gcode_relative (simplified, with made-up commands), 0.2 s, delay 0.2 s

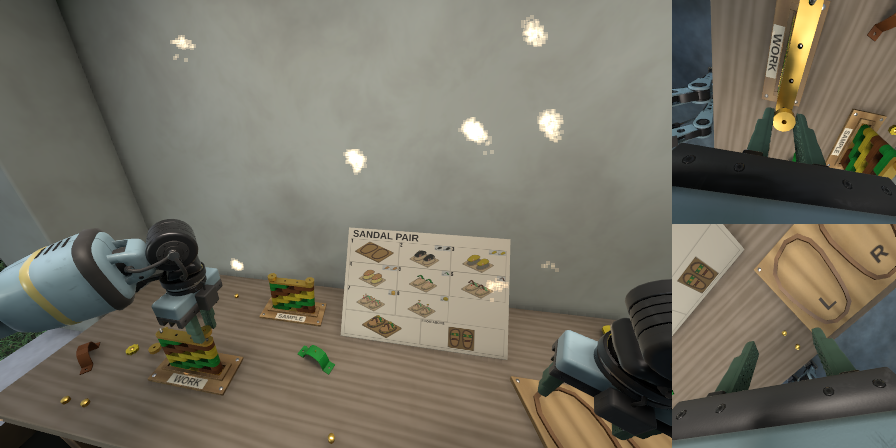R 425 -299 180, 23 -13 -96, -52 -86 -1, 66. L 472 340 150, 1 0 -100, 100 -1 1, 25. Base. Camera 193 15 550, 89 15 -43, 16 -99 0

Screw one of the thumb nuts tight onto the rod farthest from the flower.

T2 G91 G1 X0.0 Y1.0 Z-2.7 A0.0 B-0.2 C0.0 S0.1
